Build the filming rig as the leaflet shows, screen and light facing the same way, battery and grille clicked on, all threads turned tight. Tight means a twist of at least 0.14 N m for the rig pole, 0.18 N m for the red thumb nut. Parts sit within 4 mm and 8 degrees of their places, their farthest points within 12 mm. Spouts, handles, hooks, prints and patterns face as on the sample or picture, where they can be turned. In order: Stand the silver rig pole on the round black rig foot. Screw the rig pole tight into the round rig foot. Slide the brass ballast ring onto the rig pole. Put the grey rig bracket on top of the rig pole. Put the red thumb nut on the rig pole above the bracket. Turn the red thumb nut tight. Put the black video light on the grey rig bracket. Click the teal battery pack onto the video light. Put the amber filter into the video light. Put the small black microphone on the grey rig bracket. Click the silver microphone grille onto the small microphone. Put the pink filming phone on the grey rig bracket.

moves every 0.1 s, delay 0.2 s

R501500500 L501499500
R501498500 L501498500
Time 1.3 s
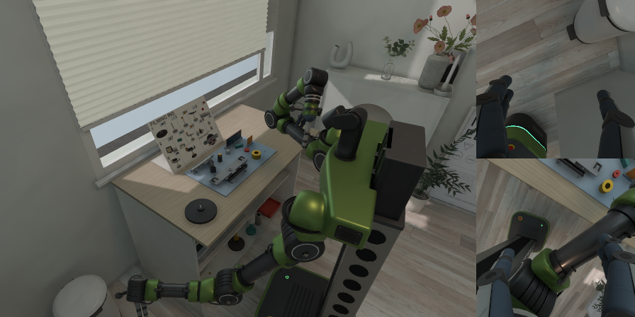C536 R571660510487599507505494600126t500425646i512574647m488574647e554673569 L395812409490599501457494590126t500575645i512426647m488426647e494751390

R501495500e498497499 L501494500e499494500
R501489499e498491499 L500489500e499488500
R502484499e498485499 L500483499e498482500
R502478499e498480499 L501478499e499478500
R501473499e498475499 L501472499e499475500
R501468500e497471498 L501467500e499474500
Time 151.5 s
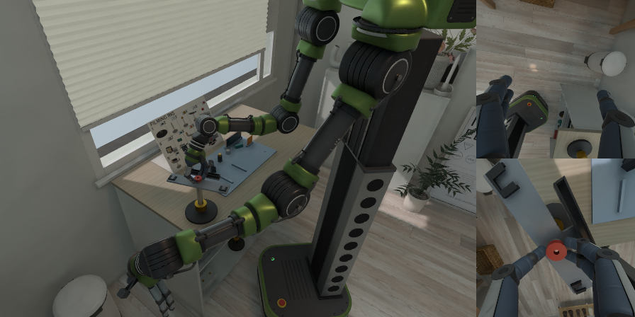C536 R460694479500600500577499564027t500477645i512522646m488521647e554648521 L439693354491599496416494555126t500575645i512426647m488426647e534632390

R502500500500448500500t500496500
R501499500499437500500m500503500
R501498500499434500500
R501498500498433500500
R501499501499433500500t500504500i500495500m500495500
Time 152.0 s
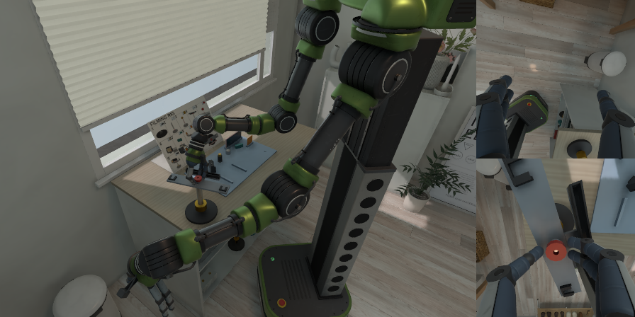C536 R460694479500600502541498591037t500472645i512527646m488526647e550647521 L439693354491599496416494555126t500575645i512426647m488426647e534632391

R502499501499433499500
R502499501499458499500t500504500m500495500
R501499500499501499500t500500501i500500501m500499500
R501499501500540500500t500509497i500493498m500493498
R501499502501560500500t500503500i500498500m500498500
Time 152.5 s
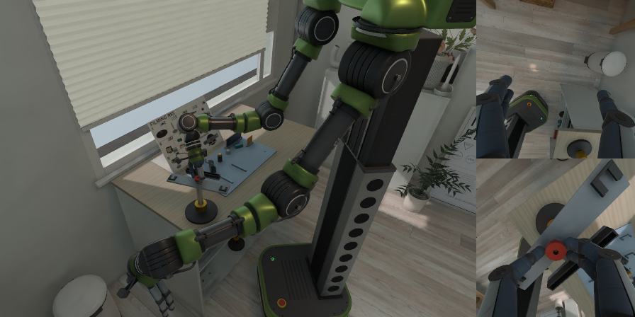C536 R460694479499600501449499586030t500476645i512523646m488523647e535642518 L439693354491600496416494555126t500575645i512426647m488426647e534632391

R501499502500566501500t500509497i500493498m500493498
R500499501500567501500t500514495i500490497m500489497
R500500501500566501500t500507497i500495498m500495498
R500499501500565501500t500499500i500501500m500502500
R500499501500553502500t500497500i500503500m500503500
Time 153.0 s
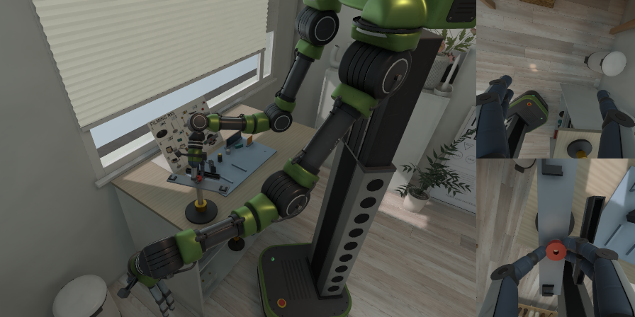C536 R460694479501600501525499597023t500479644i512519646m488519646e547646521 L439693354491599496416494555126t500575645i512426647m488426647e534632391

R500499501500533502500t500496500i500504500m500504500
R501499500500502501500t500496500i500505500m500505500
R501500501500471500500
R501500501499448500500t500497501i500504501m500504501
R501499501499437500500
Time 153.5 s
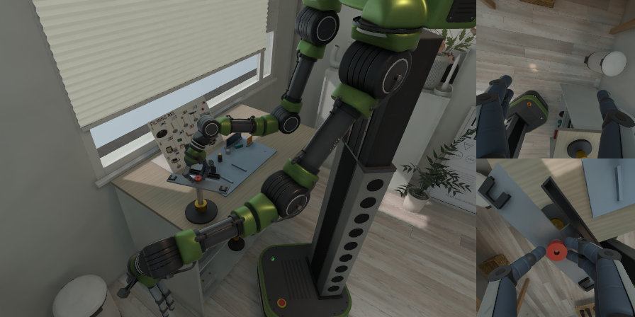C536 R460694479500600501576499565032t500475644i512523646m488524646e553648521 L439693354491599496416494555126t500575645i512426647m488426647e534632391

R501498500499434500500t500498501
R501498500499433500500i500502500m500501500
R501499500499433499500t500505500i500495500m500495500
R502499500499433499500
R502499501499458499500t500505500m500495500
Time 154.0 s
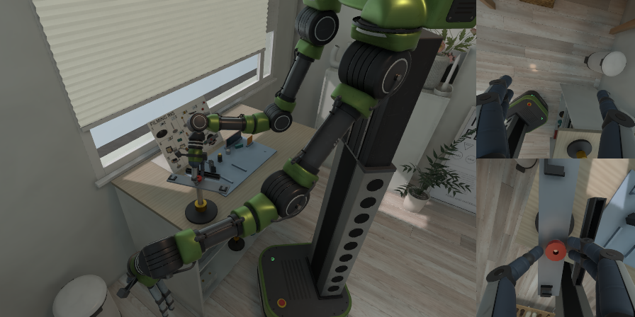C536 R460694479499600501491498600038t500472646i512527647m488527647e541644520 L439693354491599496416494555126t500575645i512426647m488426647e534632391

R501498501499501500500t500504499i500497499m500496499
R501499501500540500500t500513496i500491497m500490497
R501499502500561500500t500520492i500485495m500485495
R501499502500566500500t500513495i500491497m500489496
R501499502500567500500i500492498m500489497
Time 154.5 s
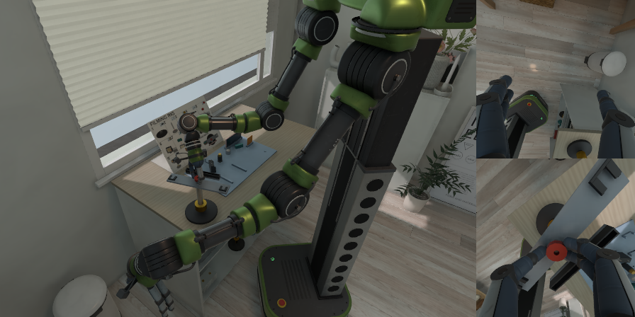C536 R460694478500600501474499597023t500480645i512518645m488520646e541644520 L439693354491600496416494555126t500575645i512426647m488426647e534632391

R501499501500566501500t500506498i500496499m500495498
R501499501500566501500t500501500i500501500m500501500
R501499501500554502500t500499500i500502500m500502500
R501499501500533502500t500498500i500503500m500503500
R501499501500502501500t500497500i500504500m500503500
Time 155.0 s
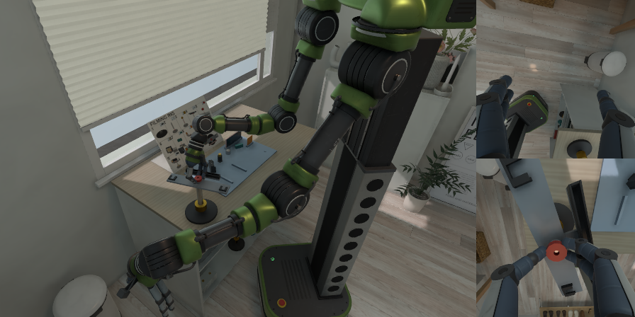C536 R460694479501600501568498574024t500479645i512519646m488521646e553648521 L439693354491600496416494555126t500575645i512426647m488426647e534632391

R501500501500471500500t500495500i500506500m500504500
R501500501500448500500t500495500m500504500
R500499500499437500500i500504501
R500498500498434500500t500498501i500503501
R501498500498434500500
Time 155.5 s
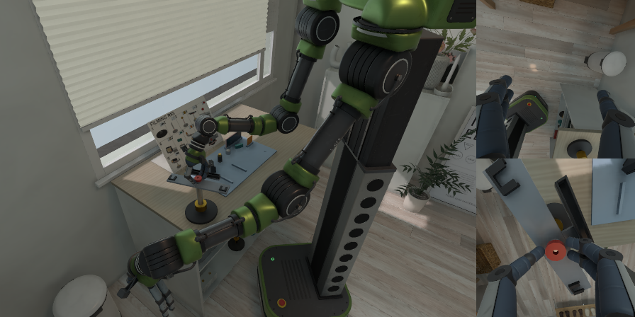C536 R460694479501600502550498587036t500473645i512525646m488526646e549647521 L439693354491599496416494555126t500575645i512426647m488426647e534632391

R501499501499434500500t500504500i500496500m500496500
R502499501499433500500t500505500
R501499501499458500500t500505500i500495500m500496500
R501499500499501499500t500504500i500496500m500496500
R501499501500540500500t500509498i500494499m500494499
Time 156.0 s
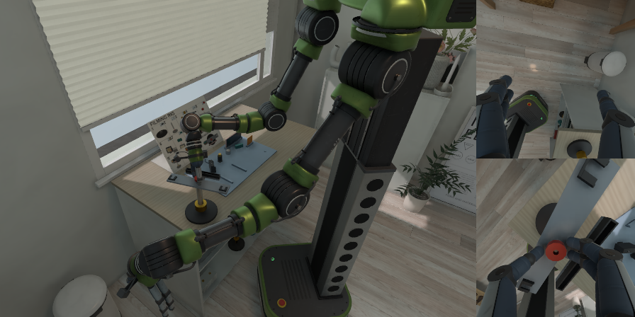C536 R460694479499600501454499589031t500476645i512523646m488524646e535642518 L439693354491599496416494555126t500575645i512426647m488426647e534632391

R501499502501560500500t500501500i500499500m500498500
R501499502500566500500t500505498i500497499m500497499
R501499501500567500500t500511496i500493498m500493498
R500500501500566501500t500506498i500496499m500497499
R500500501501565501500t500500501i500501500m500501500
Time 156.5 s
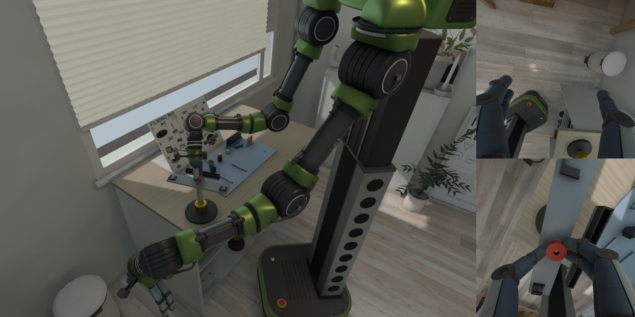C536 R460694479500600501504499600025t500478645i512520646m488521646e544645520 L439693354491599496416494555126t500575645i512426647m488426647e534632391

R500499501500553502500t500498500i500502500m500503500
R500499501500533502500t500497500i500503500m500504500
R500499501500503501500t500496500i500504500m500505500
R501499501500471500500t500495500i500505500m500505500
R501500501499448500500m500504501
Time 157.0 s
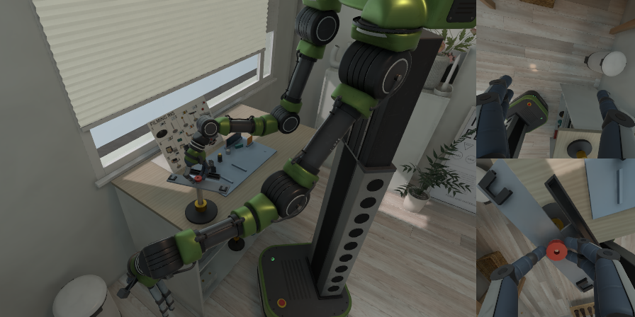C536 R460694479501600501579499562028t500477645i512522646m488522646e554648521 L439693354491599496416494555126t500575645i512426647m488426647e534632391

R501499501499437500500t500497500i500503500
R501499500498434500500
R501498500498433500500
R501499501498433500500t500505500i500496500m500495500
R502498501499433500500t500505500
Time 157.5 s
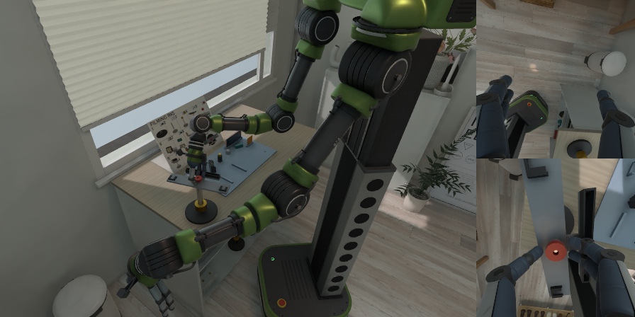C536 R460694479500600502522498597038t500472645i512527646m488527647e547646521 L439693354491599496416494555126t500575645i512426647m488426647e534632391

R502498501499446500500t500505500i500496500m500495500
R502498500499468499500t500504500i500496500m500496500
R501499501500487499500t500508497i500494498m500493498
Rt500518493i500487496m500486495
Rt500519492i500486496m500485495
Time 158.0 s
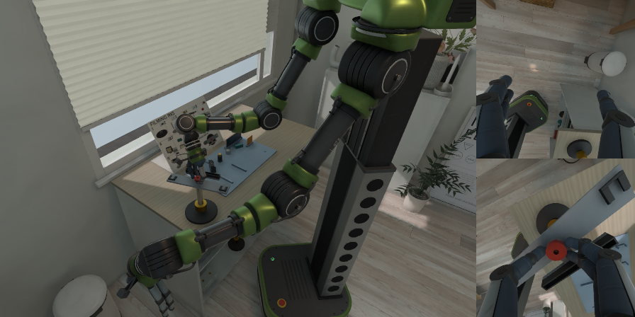C536 R460694479499600500439500579028t500477645i512523646m488522647e534641517 L439693354491600496416494555126t500575645i512426647m488426647e534632391

Rt500513495i500492498m500490497
R500499501500513501500t500514495i500491497m500489496
R500499501500534501500
R500499502500554501500i500492498m500490497
R500499502500563500500t500513496
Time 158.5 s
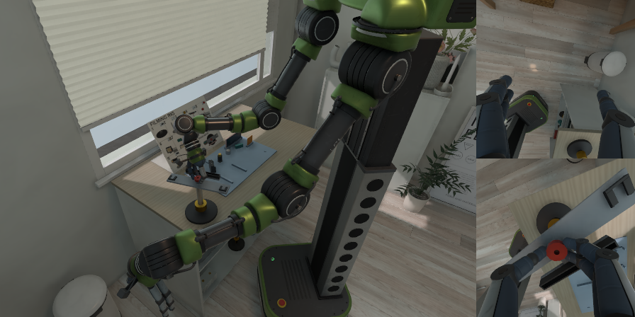C536 R460694478500600500439499580023t500480644i512519645m488519646e533641517 L439693354491600496416494555126t500575645i512426647m488426647e534632391

R500499502500566500500
R500499502500567500500
R500500502500567501500t500507498i500496499m500495499
R501500503501566501500t500500499i500500499m500499500
R501499502500553502500t500499500i500502500m500501500
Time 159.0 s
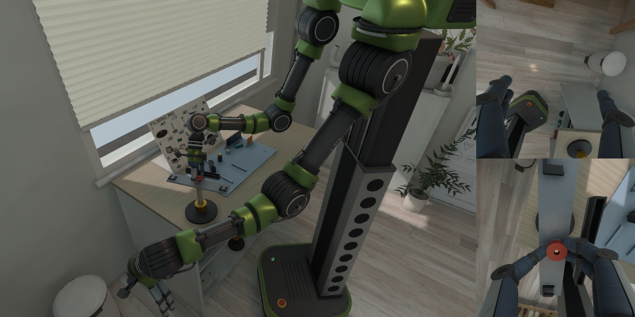C536 R460694479501600501525499597023t500479644i512519646m488519646e547646521 L439693354491600496416494555126t500575645i512426647m488426647e534632391

R501499501500533502500t500498500i500503500m500503500
R501499500500502501500t500497500i500504500m500504500
R501499501500471500500t500496500i500504500m500504500
R501499501500447500500i500504501m500504500
R501499501499437500500t500498501i500504501m500503500
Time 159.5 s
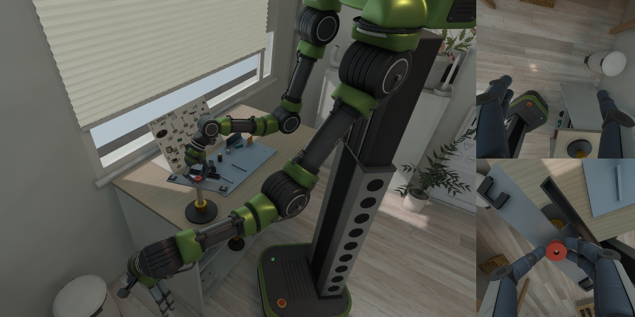C536 R460694479501600501576499564030t500476645i512522645m488523646e553648521 L439693354491599496416494555126t500575645i512426647m488426647e534632391

R501499500498434500500t500498501m500502500
R501499500498433500500
R501499500499433500500t500504500i500496500m500495500
R502498500499433500500t500505500m500495500
R502498501499458499500t500505500i500495500m500495500
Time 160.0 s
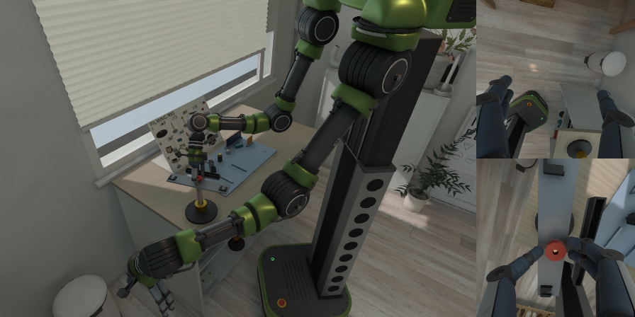C536 R460694479500600501502499600037t500472645i512526646m488526647e544645520 L439693354491599496416494555126t500575645i512426647m488426647e534632391

R501499501499501499500t500503499m500497499
R501500501500540500500t500513495i500490497m500490497
R501500501501561500500t500518493i500487495m500486495
R501499501500566501500t500514495i500490497m500489497
R500499502500567501500t500514495m500489497
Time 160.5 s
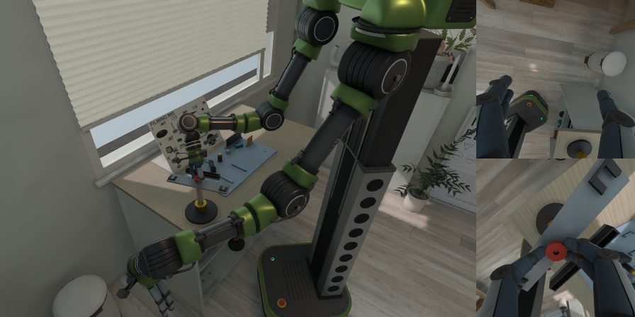C536 R460694479500600501465499594024t500479644i512520646m488520646e538643519 L439693354491600496416494555126t500575645i512426647m488426647e534632391

R500499502500566501500t500507498i500495499m500495499
R500499502500565501500t500499500i500500499m500501500
R500498501500553501500t500498500i500502500m500502500
R500499501500533502500t500498500i500503500m500503500
R500499501500503501500t500497500i500504500m500504500
